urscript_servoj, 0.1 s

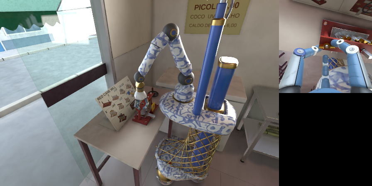R joints -31 18 8 131 -5 32 153, 323 210 153, 0 -1 -100, -33 -94 1, 34, tips 0 -20 146, 32 6 148, -19 11 146. Torso joints 591. Base. Camera -55 913 772, 41 -75 -53, -89 -46 -4
servoj([-0.5495, 0.3143, 0.1409, 2.2800, -0.0951, 0.5563, 2.6708])
rq_move(194)
set_thumb([0.000, -0.020, 0.146])
set_index([0.032, 0.006, 0.148])
set_middle([-0.019, 0.011, 0.146])
set_torso([0.591])
set_base([0.000, 0.000, 0.0000])

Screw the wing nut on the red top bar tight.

servoj([-0.5330, 0.3211, 0.1416, 2.2701, -0.0757, 0.5544, 2.6640])
rq_move(221)
set_thumb([0.000, -0.029, 0.148])
set_index([-0.009, 0.012, 0.135])
set_base([0.000, 0.000, 0.0001])
